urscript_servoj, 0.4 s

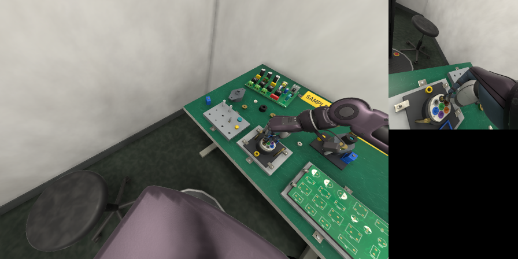R joints 89 49 -96 105 115 -58 -51, 439 -82 844, 0 0 -100, -13 99 0, 0, tips 12 32 105, 13 46 106, 5 37 57, -8 34 51, -18 33 47. Torso joints 546. Base. Camera 111 33 1254, 47 28 -84, 51 -86 0
servoj([1.5598, 0.8493, -1.6742, 1.8306, 2.0154, -1.0061, -0.8820])
rq_move(255)
set_thumb([0.012, 0.032, 0.105])
set_index([0.013, 0.046, 0.106])
set_middle([0.005, 0.037, 0.057])
set_ring([-0.008, 0.034, 0.051])
set_little([-0.018, 0.033, 0.047])
set_torso([0.546])
set_base([0.000, 0.000, 0.0000])

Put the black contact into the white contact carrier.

servoj([1.5389, 0.8518, -1.6784, 1.8259, 2.0044, -0.9941, -0.8961])
set_thumb([0.014, 0.038, 0.103])
set_index([0.014, 0.040, 0.104])
set_little([-0.017, 0.034, 0.047])
set_base([0.000, 0.000, 0.0002])
